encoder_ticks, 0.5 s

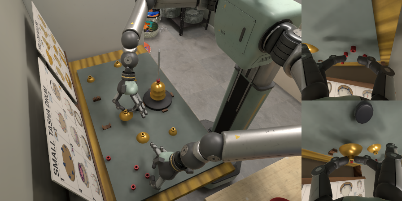R joints 90 23 -101 87 -47 -2 8, 636 38 961, 27 46 -85, -83 56 4, 11, tips 0 -16 129, 23 88 140, 0 12 130, -23 89 140. L joints 97 66 -115 99 -39 2 6, 619 336 938, 43 -31 -85, 47 88 -8, 24, tips 0 22 129, 23 -103 129, 0 -20 131, -23 -102 129. Torso joints 773. Base. Camera 731 629 1680, -23 -63 -74, -94 34 0
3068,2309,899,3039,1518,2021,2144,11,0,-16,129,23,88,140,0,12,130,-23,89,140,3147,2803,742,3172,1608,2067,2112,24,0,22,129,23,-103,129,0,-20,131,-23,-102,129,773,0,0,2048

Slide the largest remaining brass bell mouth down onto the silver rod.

3191,2372,962,3150,1411,2118,2170,0,0,-9,125,23,82,144,0,1,124,-23,82,144,3135,2803,753,3169,1607,2065,2108,24,0,22,129,23,-102,129,0,-20,131,-23,-102,129,776,0,0,2048
